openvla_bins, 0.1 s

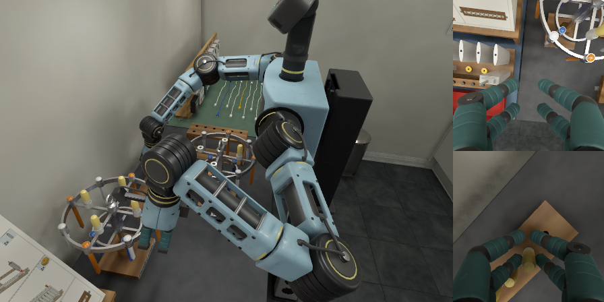R -315 59 1186, -17 66 73, 81 -32 48, 4, tips 19 -11 130, 19 9 129, -19 16 131, -19 -16 131. L -143 180 577, -24 75 62, 7 -62 78, 23, tips 18 19 131, 19 -19 131, -19 -19 131, -19 20 131. Base. Camera 854, 4 -79 -61

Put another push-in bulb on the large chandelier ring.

131 118 120 128 128 128 31 128 128 128 128 128 128 128 128 128 128 128 128 128 128 128 128 128 128 53 128 128 128 128 128 128 128 128 128 128 128 128 128 128 128
